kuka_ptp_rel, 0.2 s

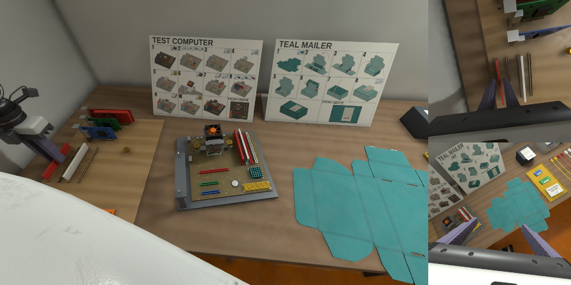R joints 120 56 -69 126 -72 107 -85, 369 -219 389, 42 3 -91, -34 -92 -19, 128. L joints 106 109 -116 91 84 -79 5, 249 642 41, 0 0 -100, 37 -93 0, 21. Torso joints 385. Base. Camera 141 31 529, 59 26 -77, 40 -92 0

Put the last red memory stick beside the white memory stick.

L: PTP_REL {A1 -0.02, A2 -0.10, A3 0.04, A4 -0.08, A5 0.03, A6 -0.15, A7 -0.02}
L: GRIP(0.0)
